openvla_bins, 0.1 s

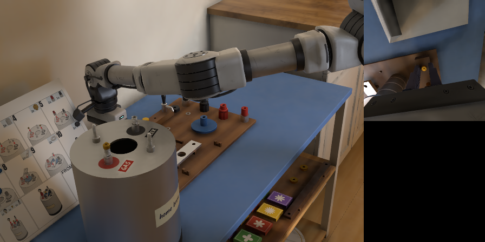R -202 68 1352, 5 86 50, -81 -26 52, 22. Base. Camera 776, -5 -86 -51

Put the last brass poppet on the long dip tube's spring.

128 128 128 128 128 128 0 128 128 128
